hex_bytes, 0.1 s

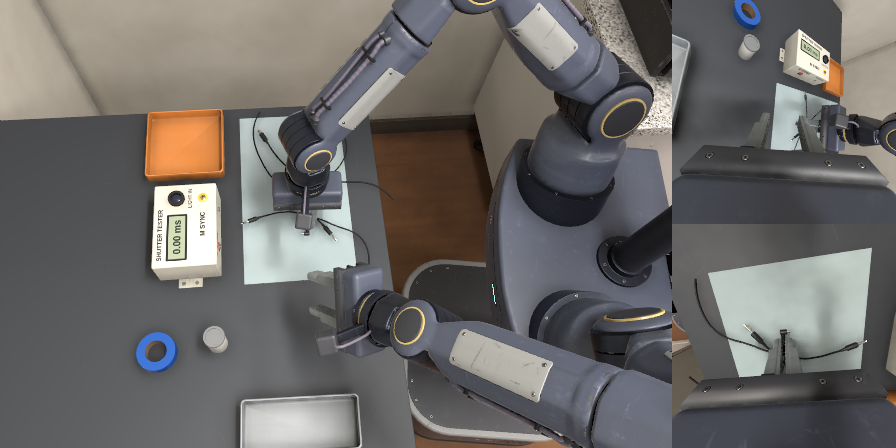R -5 904 416, 0 99 -10, -100 0 -5, 4. L 15 772 241, -55 72 43, -8 -56 82, 40. Camera 919, 5 91 41, 100 -5 0

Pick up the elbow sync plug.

800800800800800800FF5800800800800800800A2B
